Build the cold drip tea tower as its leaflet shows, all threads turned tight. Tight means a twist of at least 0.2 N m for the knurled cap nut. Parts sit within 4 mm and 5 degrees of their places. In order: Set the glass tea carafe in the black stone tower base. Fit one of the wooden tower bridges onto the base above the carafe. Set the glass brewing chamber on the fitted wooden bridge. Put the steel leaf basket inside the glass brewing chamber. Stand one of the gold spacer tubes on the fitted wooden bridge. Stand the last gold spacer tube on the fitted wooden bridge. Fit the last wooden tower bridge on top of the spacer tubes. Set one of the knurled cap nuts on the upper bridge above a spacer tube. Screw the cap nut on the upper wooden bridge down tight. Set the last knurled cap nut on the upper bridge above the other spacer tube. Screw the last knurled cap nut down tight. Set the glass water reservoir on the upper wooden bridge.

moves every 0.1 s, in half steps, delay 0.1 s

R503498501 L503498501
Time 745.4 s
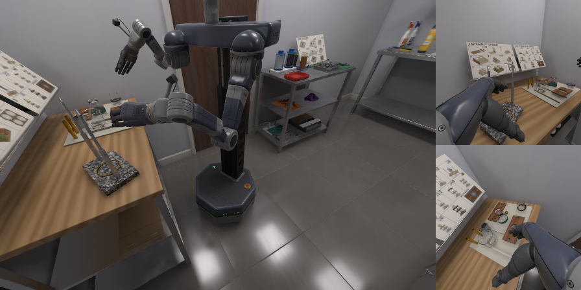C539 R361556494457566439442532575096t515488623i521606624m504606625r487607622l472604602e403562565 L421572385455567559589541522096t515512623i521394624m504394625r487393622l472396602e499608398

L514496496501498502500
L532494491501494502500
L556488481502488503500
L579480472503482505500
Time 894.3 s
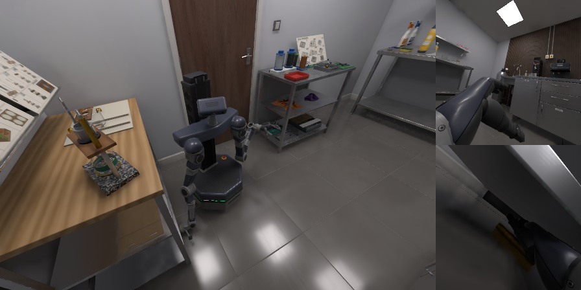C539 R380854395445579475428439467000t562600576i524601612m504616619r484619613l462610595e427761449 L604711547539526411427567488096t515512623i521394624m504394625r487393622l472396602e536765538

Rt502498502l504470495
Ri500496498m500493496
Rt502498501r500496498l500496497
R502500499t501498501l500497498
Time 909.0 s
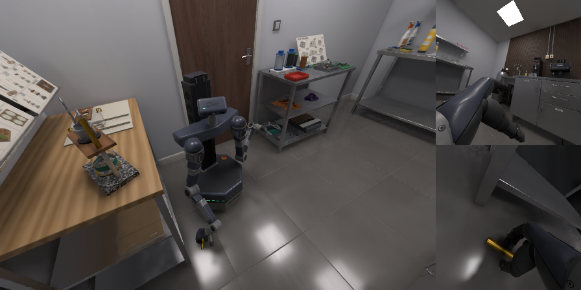C539 R449845391499600500400499500030t513519624i524568626m506561626r490540566l478539560e434762447 L604711547539526411427567487096t515512623i521394624m504394625r487393622l472396602e536765538

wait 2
R505516504i500492499
R505510504
R505502504i500491499
R506490503i500491499
R503480501i499492499
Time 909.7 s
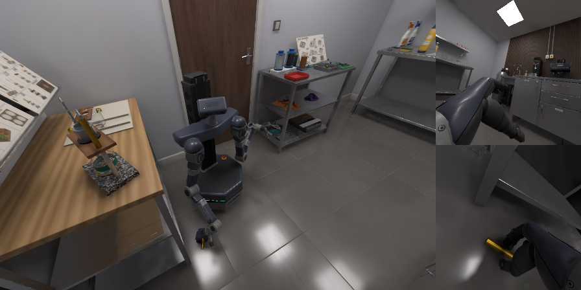C539 R449845391500600501400500500026t515521624i524561626m506562626r490540566l478539560e434762448 L604711547539526411427567488096t515512623i521394624m504394625r487393622l472396602e536765539

R500476500i500494500
R500480500i500494500
Ri500494500e494498497
Rt500507500i499497499m500496499
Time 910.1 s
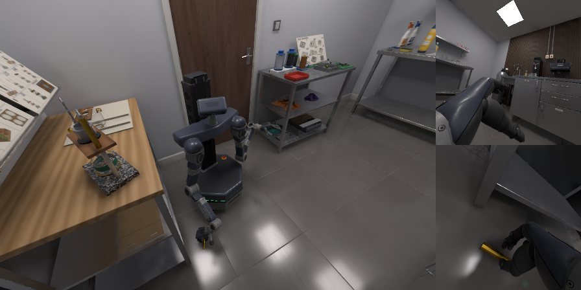C539 R450840391500600501400500500021t515521624i524554626m506562626r490540566l478539560e433762449 L604711547539526412427567488096t515512623i521394624m504394625r487393622l472396602e536765539

R498500501t501517497i498495497m500492497r500500497l501501498
Rt500507500i500499500m500495500r500501500l501500500
Rt500504501m500497501r500500501l500500501
Rt500501501m500497501
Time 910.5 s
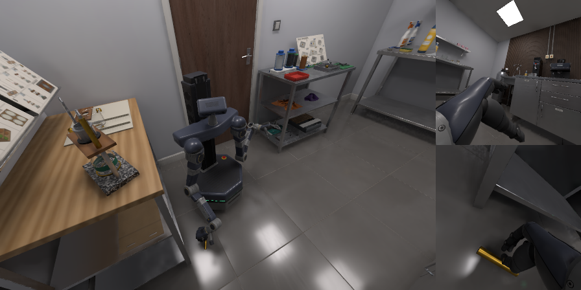C539 R449840391500600501400500500006t515532623i523550625m506555625r490540565l479539559e433762449 L604711547539526411427567488096t515512623i521394624m504394625r487393622l472396602e536765539

Rt500504500m500495500
Rt500506500
hold
Rt500505500
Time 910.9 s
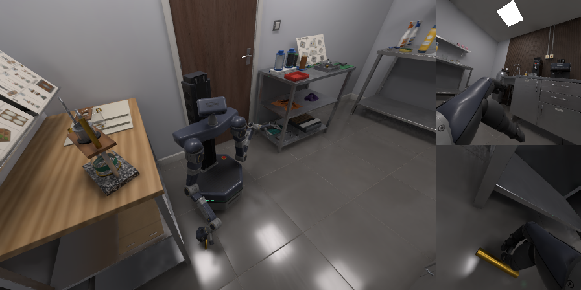C539 R449840391500600501400500500000t515536624i524550626m506551625r490540566l478539560e433762449 L604711547539526411427567488096t515512623i521394624m504394625r487393622l472396602e536765539

R502496499t500495500i501514501m500511500
R504488500t500485500i500518501m500520500
R507484500t500484500i500518499m500519500
R514488501
